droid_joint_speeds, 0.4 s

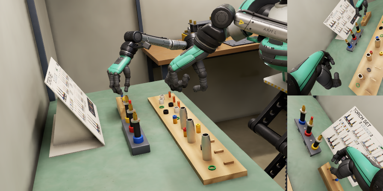R joints 67 36 -41 76 63 -74 -7, 646 -209 104, -1 1 -100, 86 51 0, 16, tips 15 31 124, 24 62 126, 7 62 125, -9 40 66, -22 39 59. L joints 86 70 -59 102 90 -74 1, 527 287 220, -1 0 -100, -86 50 0, 16, tips 17 -24 106, 17 -68 107, 6 -44 74, -10 -41 66, -21 -39 60. Torso joints 252. Base. Camera 774 1106 519, -15 -93 -32, -97 20 -12

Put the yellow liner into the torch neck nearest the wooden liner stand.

[-0.04, 0.03, 0.02, -0.02, 0.02, 0.04, -0.06, 0.83, 0.000, 0.000, 0.000, 0.000, 0.000, 0.000, 0.000, 0.000, 0.000, 0.000, 0.000, 0.000, 0.000, 0.000, 0.000, 0.00, 0.00, 0.00, 0.00, 0.00, 0.00, 0.00, 0.84, -0.002, 0.004, 0.002, -0.002, -0.013, 0.004, 0.000, 0.000, 0.002, 0.000, 0.002, 0.002, 0.000, 0.000, 0.003, 0.000, 0.000, 0.000, 0.000]
